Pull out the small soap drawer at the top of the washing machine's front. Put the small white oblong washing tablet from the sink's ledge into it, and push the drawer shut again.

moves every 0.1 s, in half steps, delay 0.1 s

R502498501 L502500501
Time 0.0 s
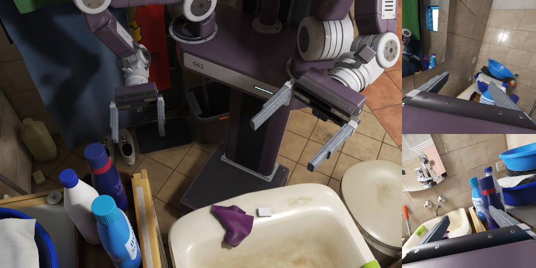C552 R462683386511512401401511490110e436615444 L535622336429517432432502573110e578567428

R499504502504500500500 L503510499502502497500
R494512506508498503500 L501528498504506490494
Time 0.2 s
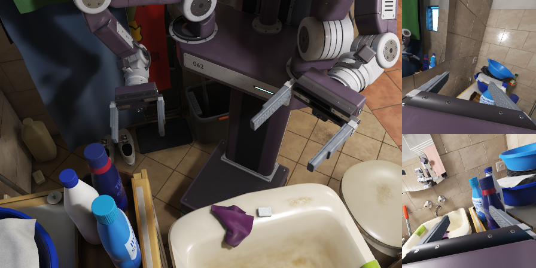C552 R462683386511513401401511490110e437614444 L535623336428518432432502573110e578567428

R487520509514498504500 L504554498506512483500
R482530510520498506500 L507578497509518475495
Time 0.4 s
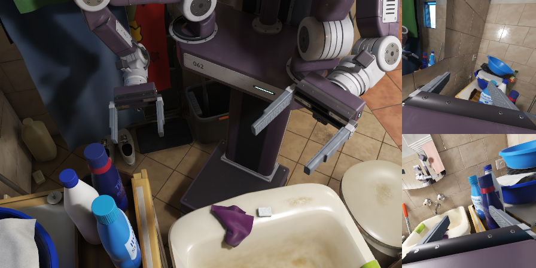C552 R461685387512516402401510490110e436613445 L535627336427522435434504575104e578567426

R480536513525496506500 L512590500511522471500
R479536515525496506500 L516594505511522471495
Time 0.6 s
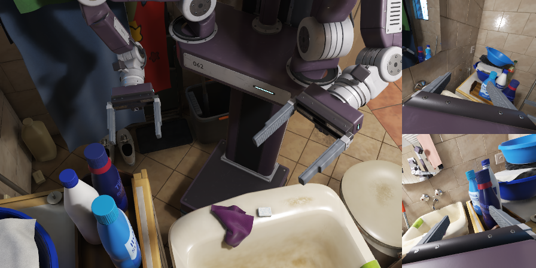C552 R459689388512524404401509489110e437611447 L536636335425532441440508580099e580567419

R478536517525498506500 L520594510511522471500
R478536517526498507500 L524594515511524471494
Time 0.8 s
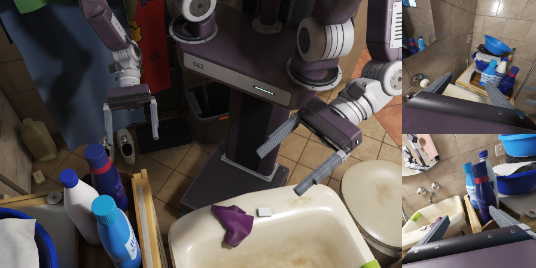C552 R456693390513533407401508489110e437608449 L538646336425541449448510585094e581569412

R478536517527496505500 L529594518511526471500
R478536517527496505500 L534594521511526474495
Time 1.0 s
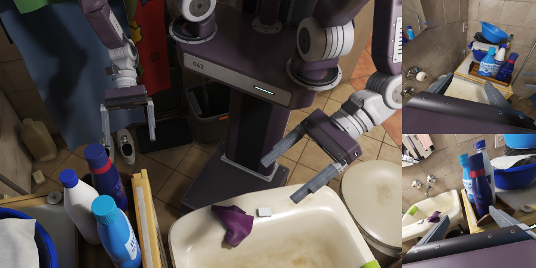C552 R454697391513542410401506488110e438606450 L540656337425551458458512590088e583571406

R478538517525496506500 L538594526510526476500
R478538517525498506500 L540592530510528476495
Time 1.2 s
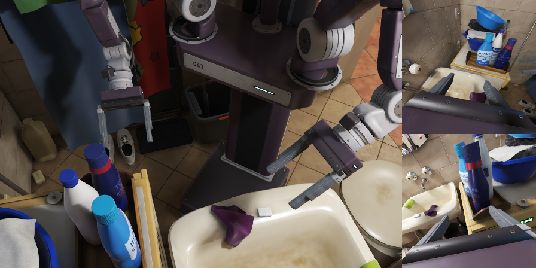C552 R451701393514551415401506487110e439603450 L544667340426559468468511594083e585574399

R471542520526496507500 L543590534509530478500
R465550525525494509500 L546590536509530478494
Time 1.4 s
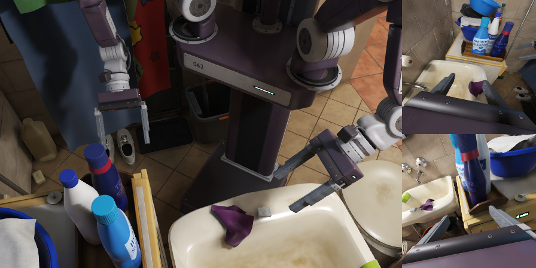C552 R449705395514558420401505487110e440602450 L548677343428566478480510597078e588577393

R461556528525494509500 L548590540508530479500
R461558528525494509500 L552588542507532481500
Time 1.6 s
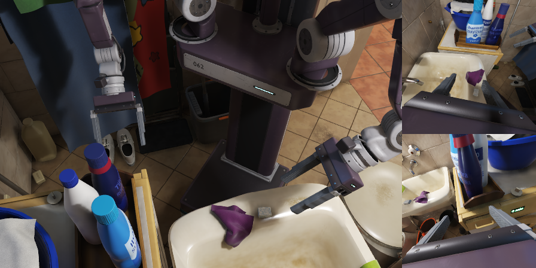C552 R445711397514565426401503484110e440603450 L553687347432572488492508599072e590581387

R459558528524494508500 L554584546507534481500
R459558528524496508500 L556584547507534481500
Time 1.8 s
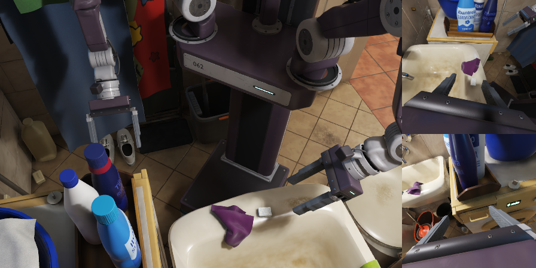C552 R440718400514572432402502482110e439605450 L559696351435576498504506600072e593586382

R462550526522496507500 L549572542507530485500
R473538521517496506500 L540554534505522489500
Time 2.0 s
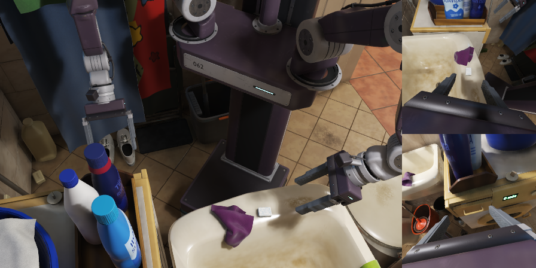C552 R436724403513578438402501480110e437608450 L564705356440580508517503599072e596592377

R484522514511498505500 L524530522503514492500
R494508506 L510510511
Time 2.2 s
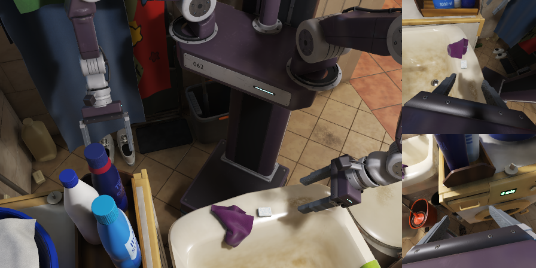C552 R433728405513581443402501479110e436610449 L568710359443581513524501597072e598596375

hold
R501498503
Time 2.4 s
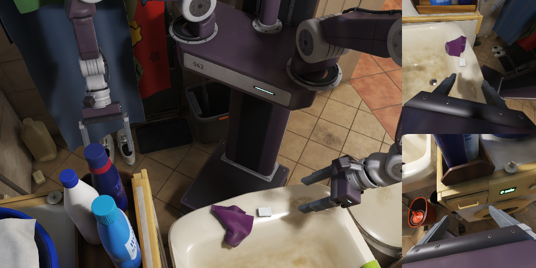C552 R433728405512582444402500479110e436610449 L569711360444582514525500597072e598597374

hold
hold
hold
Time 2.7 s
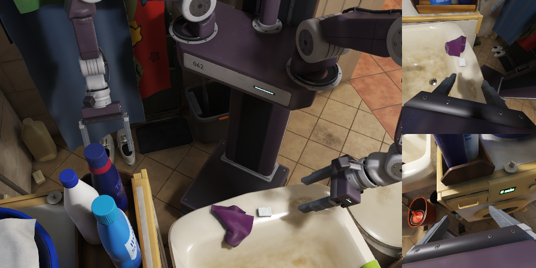C552 R433728405512582444402500479110e436610449 L569711360445582514525500597072e598597374

R503498502
hold
hold
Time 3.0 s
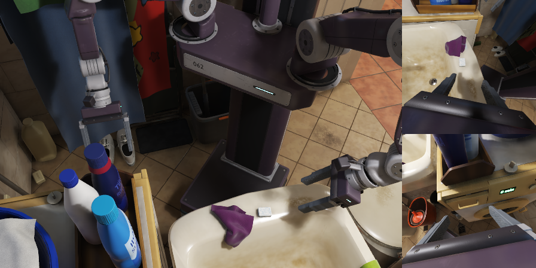C552 R433728405512582444402500479110e436610449 L568711360445582514525500597072e598597374

R500500500 L501498503500500500494
R500510493 L490502501500496500500
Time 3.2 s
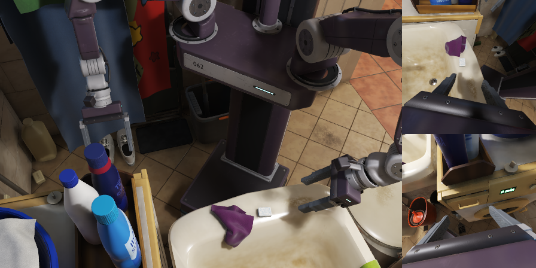C552 R433728405512582444402500479110e436610449 L568711360445582514525500597072e598597374

R503524483 L478508498500490500492
R505542473 L461512494499484502500
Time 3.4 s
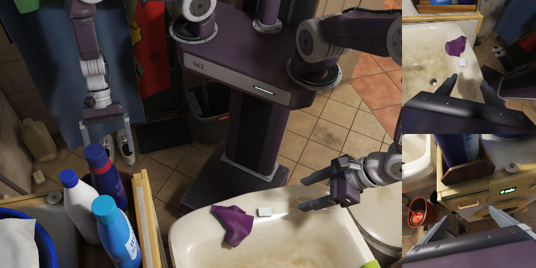C552 R433729404512582444402500479110e436611448 L568711360445582514524500597066e597597374

R505552463 L452516494499480502494
R505550465499498502500 L449518494500478500500
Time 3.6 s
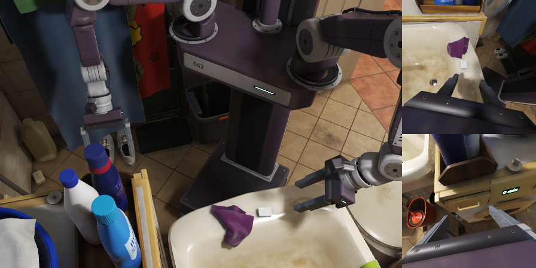C552 R434733401512582444402500479110e436615445 L564712359444582511519500598060e596597373

R505542470 L450518493500478500500
R504532479 L451520495500480500500
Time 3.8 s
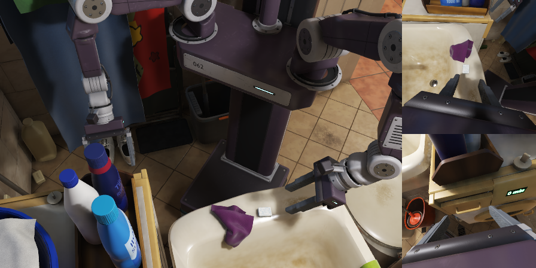C552 R434739397513582444402500478110e436621441 L558715358443582506511500599054e593598372

R504522486 L451522495500482500500
R504514490 L460520496499486502500
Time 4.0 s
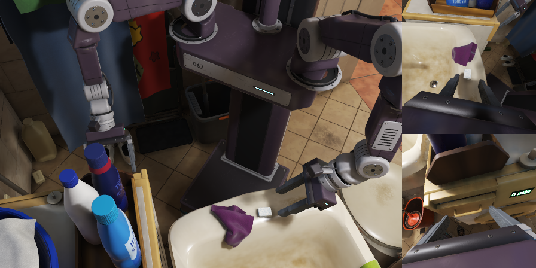C552 R435743395513582444402500478110e436625439 L553717357443582503504499600054e589599370

R503512492500500500460 L471514498499490502500
R500506496500500500460 L485506498
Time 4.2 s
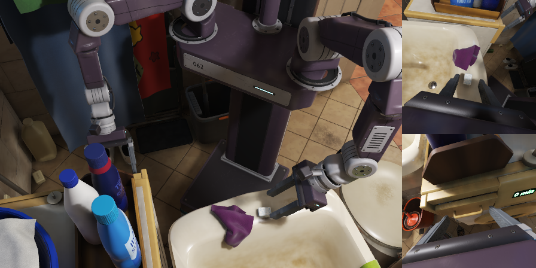C552 R435745393513582444402500478110e436627438 L548720357443582500498499600054e586601368

R501502498500502500460 L496500500
hold
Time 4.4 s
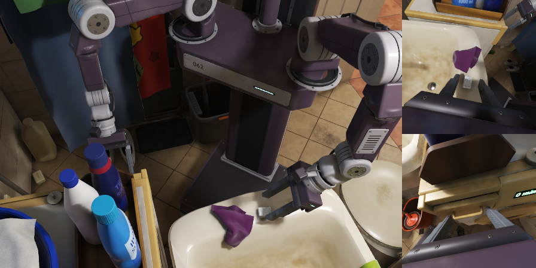C552 R435746393513582444403500478082e437628437 L546721356443582498496499600054e584602368

hold
hold
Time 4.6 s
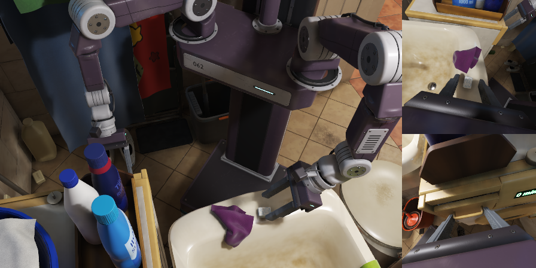C552 R435746393513582444403500478082e437628437 L546720356442582498496499600054e584602368

hold
hold
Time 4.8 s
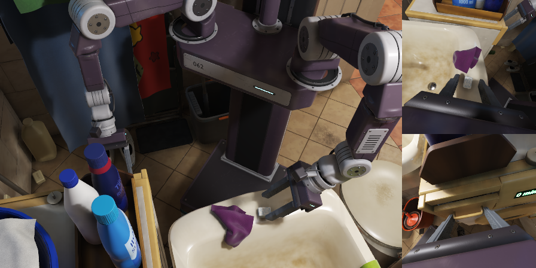C552 R435746393513582444403500478082e437628437 L546720356442582498496500600054e584602368

R496500514504502500500 L499506502
R493500531506502501500 L497514501
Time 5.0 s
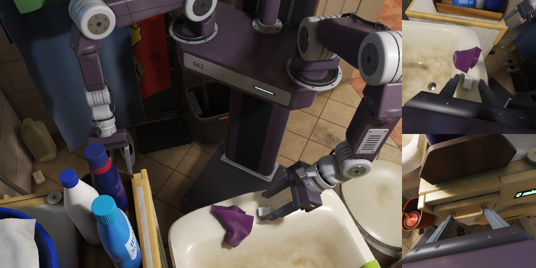C552 R435746393513582444403500478082e437628437 L546720356442582498496500600054e584602368

R489500552512502503500 L496518500498498499500
R485500566517502503500 L494520501
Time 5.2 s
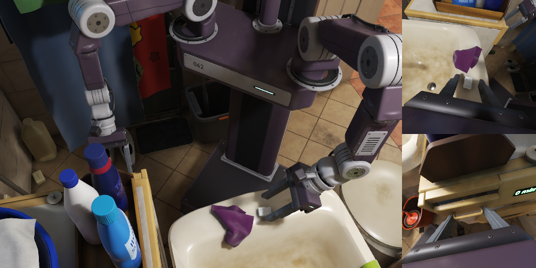C552 R435746395512583446403500478082e436627439 L546722356442582498496499600054e584604367

R484500570518502504500 L496520502
R486500571518502504500 L497516501
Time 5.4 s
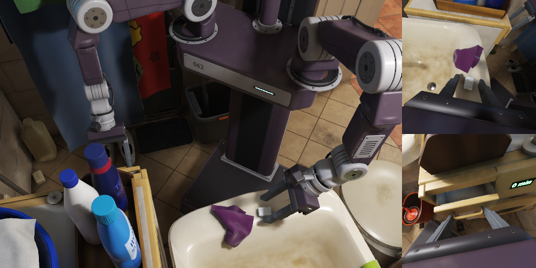C552 R433746402512586450403500478082e435625441 L545725356443582497495500600054e584605365

R485500573520502506500 L497512501
R484500570520502506500 L499508502
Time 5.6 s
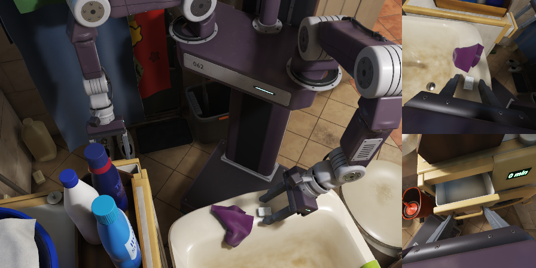C552 R432746409511589455403501478082e434623444 L545727356443582497495500600054e583607364

R488500556516502505500 L499504502
R491502541511502505500 L499502502
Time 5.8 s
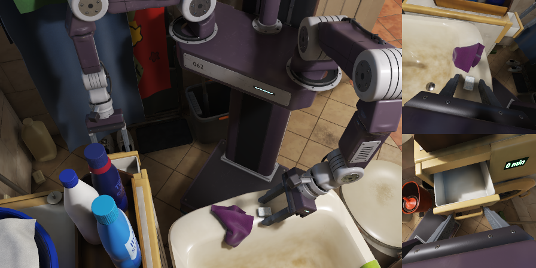C552 R430746416510592461403501478082e433620447 L544728356443582497495500600054e583608364

R494502525
R498502511505502503500 L502500501
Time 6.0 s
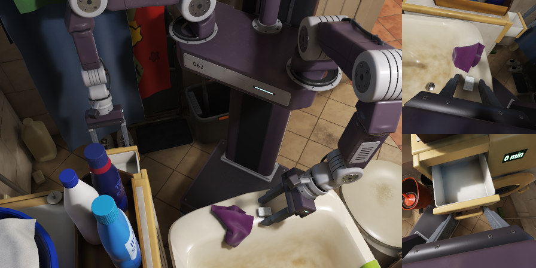C552 R429746421509593465402501478082e433619449 L544728356443582497495500600054e583609364

hold
L502498501500500500460
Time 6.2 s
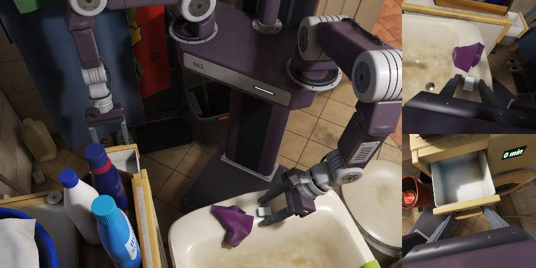C552 R429746422508594466402501478082e433619449 L544728356443582497495500600054e583609364

L502498501500500500460
L502498501500500500460
